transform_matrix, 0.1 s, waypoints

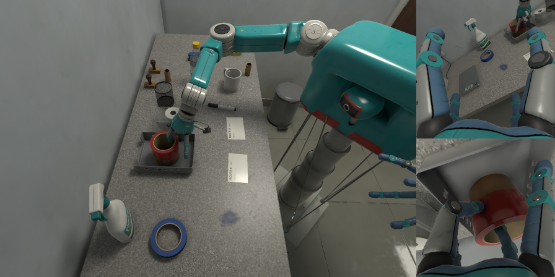R 567 -418 79, 33 -13 -94, 91 -22 35, 16, tips 0 -13 121, 81 0 120, 0 16 123, -81 0 120. L 403 150 320, 60 -78 -18, -74 -63 25, 126, tips 0 73 123, 73 0 123, 0 -73 123, -73 0 123. Camera 834 18 768, -42 -42 -80, -73 69 2
right matrix: 0.253 0.910 0.330 0.567 0.967 -0.224 -0.125 -0.418 -0.040 0.350 -0.936 0.079; gripper: 0.016; thumb: 0.000 -0.013 0.121; index: 0.081 0.000 0.120; middle: 0.000 0.016 0.123; ring: -0.081 0.000 0.120
left matrix: 0.313 -0.736 0.600 0.403 0.016 -0.628 -0.778 0.150 0.950 0.253 -0.185 0.320; gripper: 0.126; thumb: 0.000 0.073 0.123; index: 0.073 0.000 0.123; middle: 0.000 -0.073 0.123; ring: -0.073 0.000 0.123

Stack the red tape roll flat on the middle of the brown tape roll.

right matrix: 0.253 0.909 0.330 0.567 0.967 -0.223 -0.126 -0.418 -0.041 0.351 -0.936 0.084; gripper: 0.050; thumb: 0.000 -0.034 0.122; index: 0.092 0.000 0.112; middle: 0.000 0.035 0.123; ring: -0.089 0.000 0.114
left matrix: 0.312 -0.736 0.601 0.403 0.016 -0.628 -0.778 0.150 0.950 0.252 -0.184 0.321
